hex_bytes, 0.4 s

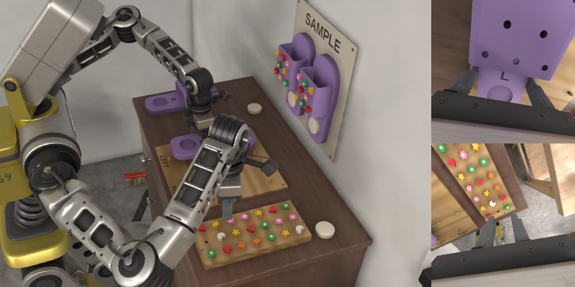R 23 769 692, 0 100 0, 7 0 -100, 30. L -44 891 1056, 0 100 0, 35 0 -94, 87. Base. Camera 920, 0 65 76, 100 0 0

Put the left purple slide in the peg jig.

800800800800800800BA27EE7FD8D38007F98554D5800800800
